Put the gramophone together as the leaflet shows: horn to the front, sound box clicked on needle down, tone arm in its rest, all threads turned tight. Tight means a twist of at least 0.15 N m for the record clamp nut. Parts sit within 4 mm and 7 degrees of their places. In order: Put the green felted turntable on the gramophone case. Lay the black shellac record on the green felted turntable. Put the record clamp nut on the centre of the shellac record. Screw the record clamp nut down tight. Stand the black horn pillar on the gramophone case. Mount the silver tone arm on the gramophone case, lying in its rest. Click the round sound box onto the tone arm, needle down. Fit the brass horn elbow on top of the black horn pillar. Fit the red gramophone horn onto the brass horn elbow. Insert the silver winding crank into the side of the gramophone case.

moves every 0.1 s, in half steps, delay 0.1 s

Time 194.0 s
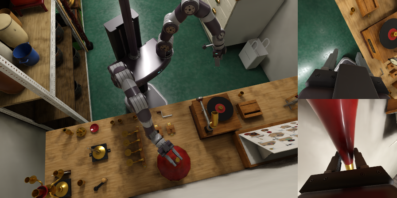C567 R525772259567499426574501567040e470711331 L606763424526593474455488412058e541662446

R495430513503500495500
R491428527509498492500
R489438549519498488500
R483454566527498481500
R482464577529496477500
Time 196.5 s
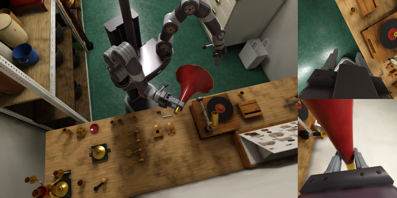C567 R533724329589493456497401510039e459666374 L606763424526593474455488412058e541662446

R540478527527484476500
R542480524527484476500
R544482520529484477500
R546484517528484479500
R549486514528482479500
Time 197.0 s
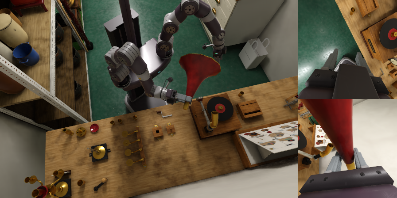C567 R545719335593484466477404482039e465668374 L606763424526593474455488412058e541662446

R551490511530482480500
R552492506530484480500
R554496503529484482500
R556500499529484482500
R558506496530484480500
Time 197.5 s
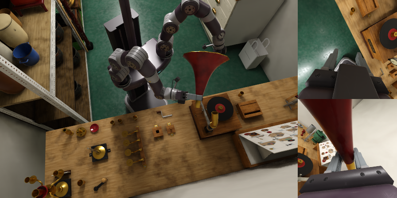C567 R560718337594475475466418453039e476675370 L606763424526593474455488412058e541662446

R558512491531484481500
R556518486530484483500
R552522486527486485500
R542522487523490488500
R529520489518492492500
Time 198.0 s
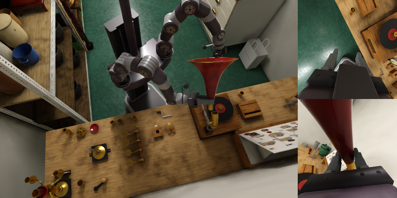C567 R575723335592467481464440429039e488687365 L606763424526593474455488412058e541662446

R513512493509496496500
hold
hold
R496496500
hold
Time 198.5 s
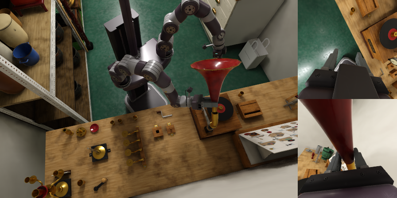C567 R579725333592466481464445425039e490689364 L606763424526593474455488412058e541662446

hold
R496498500503500499500
hold
R497496501
hold
hold
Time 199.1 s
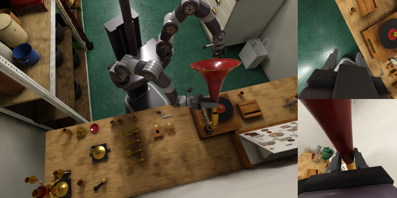C567 R579725333592465481464446424039e490689364 L606763424526593474455488412058e541662446

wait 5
R496496500
hold
hold
hold
R500502496507496499500
R502510492512492500500
R501512489
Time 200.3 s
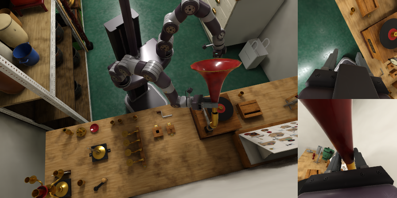C567 R579726332592466482466449421039e490690363 L606763424526593474455488412058e541662446

R500512488504498500500
R501512487
R499516486
R499520481
R501524478
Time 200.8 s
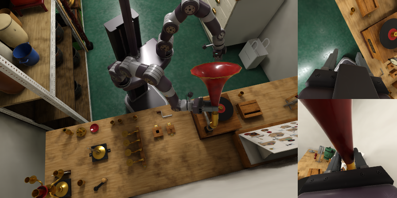C567 R580731328593467483467450420039e492694360 L606763424526593474455488412058e541662446

R502522480
R500518484
R498508492
hold
R497502498
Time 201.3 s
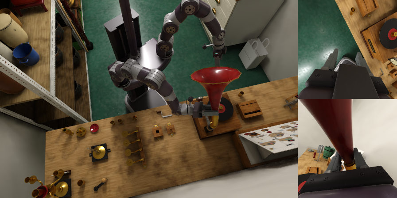C567 R581735325593466483467450420039e493699357 L606763424526593474455488412058e541662446

L498498499
R497502498500500500531
hold
hold
hold
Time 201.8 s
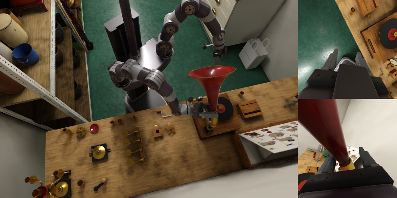C567 R581735325593466483467450420070e493699357 L606763424526593474455488412058e541662446

R494496503
R473504508
R449514513
R431520516500504504500
R429522515497510510500
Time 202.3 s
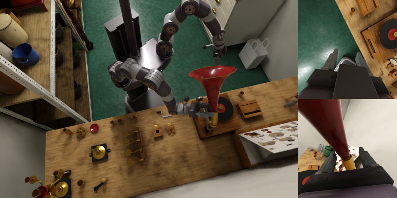C567 R572738327593468481467450420070e490697357 L606763424526593474455488412058e541662446

R452520512490516517500
R477518508489520524497e495470518 Le500502500
R488516505487520527500
R489516503488522530500
R487516502488522530500
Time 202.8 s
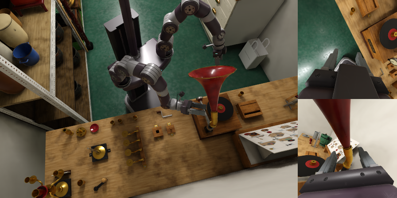C567 R565743329593485468466435432067e488689362 L606763424526593474455488412058e541662446

R485516503488520530500
R485516503488518530500
R485518503489518531497
R483518502489518531500
R483518502488516533500
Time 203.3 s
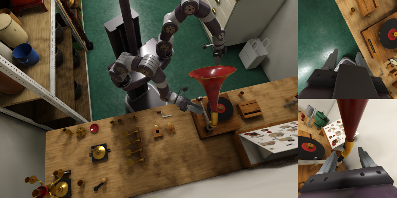C567 R562748329588506452476420445064e486682369 L606763424526593474455488412058e541662446

R481520501490514534500
R478520502494514535500
R477522501495514536500
R475524500498512536496
R474526501501510535500
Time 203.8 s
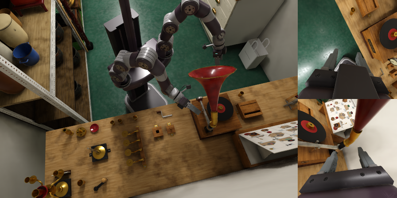C567 R557755329575529441497412453060e483677375 L606763424526593474455488412058e541662446

R469526501503510536500
R468528500507508536500
R465530501512506536497
R463534500515506534500
R462536502519504531500
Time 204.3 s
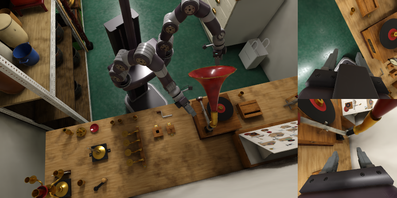C567 R549763329558555440522419446057e481673377 L606763424526593474455488412058e541662446

R460538502524502530500
R457538503527500525496
R453542506532500520500
R452544507534500517500
R452544507535498511500
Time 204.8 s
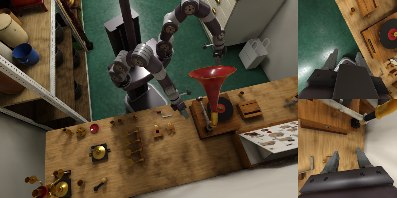C567 R538775330543580458537442428053e478672373 L606763424526593474455488412058e541662446

R452544507535498506495
R456538509529500505500
R462530511522502501500
R467528509519502499500
R465532510522502498497
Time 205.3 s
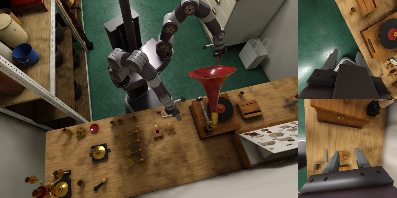C567 R529784332540589479539462416048e471678369 L606763424526593474455488412058e541662446

R456544517527502497500
R446554522532506493500
R438564529535510490500
R433568533534512489496
R438564536528514491500
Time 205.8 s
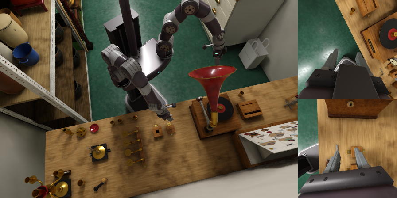C567 R515799338546589501531485406041e461691367 L606763424526593474455488412058e541662446

R445558536524514495500
R457546531518512496500e491528483
R468534523513508498500e498518483
R481518512507504499500e500510488
Re500504496
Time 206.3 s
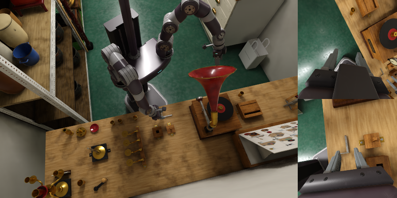C567 R505810344549586510523499403041e458698363 L606763424526593474455488412058e541662446

R497500501
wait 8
R499500502
hold
hold
hold
R508518502498502499500e514512492
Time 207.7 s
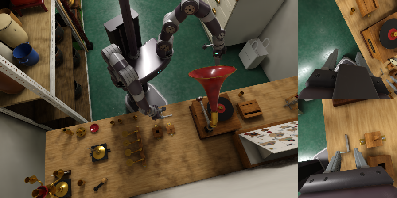C567 R505810344549587510523499403041e458699363 L606763424526593474455488412058e541662446

R520538505e525526484
R524546507498502499500e528538486 Le501500498
R524546507e527538490
R519538506e522534494 Le504498498
R513528505e516526495
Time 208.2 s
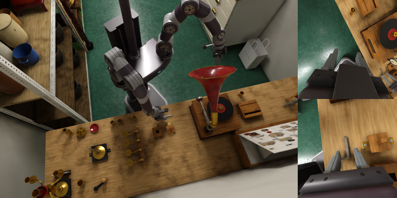C567 R511822346549586509521498402041e465707360 L606763424526593474455488412058e541662446

R505512503e508512498
hold
hold
R497498501498500499460
hold
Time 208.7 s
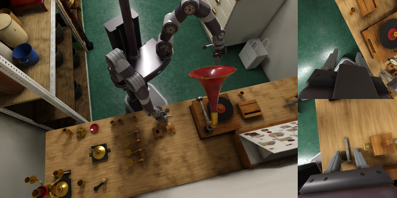C567 R512823346550586509521497402037e466709360 L606763424526593474455488412058e541662446

hold
hold
R498500499
hold
hold
R498476499
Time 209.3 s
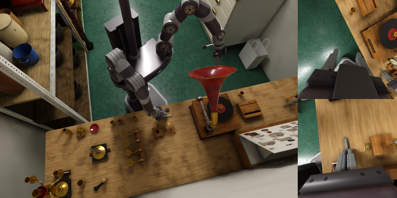C567 R512823346550586509521497402007e466709360 L606763424526593474455488412058e541662446

R500450500
R507422504
R512406507
R518394508
R526392508500500500500
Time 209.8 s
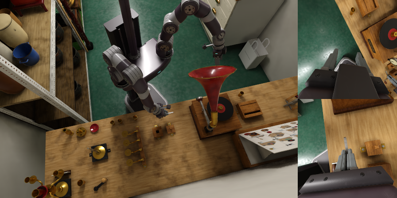C567 R515803347550586507521496402007e464692365 L606763424526593474455488412058e541662446

R527392506498500499500
R526390503497500498500
R524390498497500498500
R525390493494498499500
R526392487492498498500
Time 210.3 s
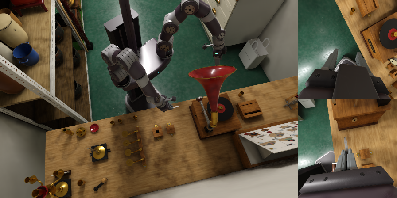C567 R522775347551586504521492402007e459672374 L606763424526593474455488412058e541662446

R526392483490500497500
R524392477486500497500
R526394471481500496500
R526400462475500495500
R526410455470500492500
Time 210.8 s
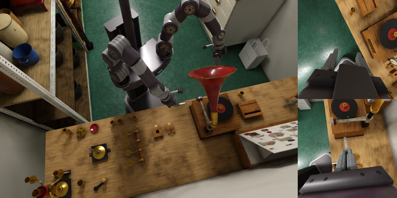C567 R529747340553584491520477405007e452661381 L606763424526593474455488412058e541662446

R525430452465500492500
R522452453464500491500
R519476458464500491500
R517494466463500493500
R516512472463500493500
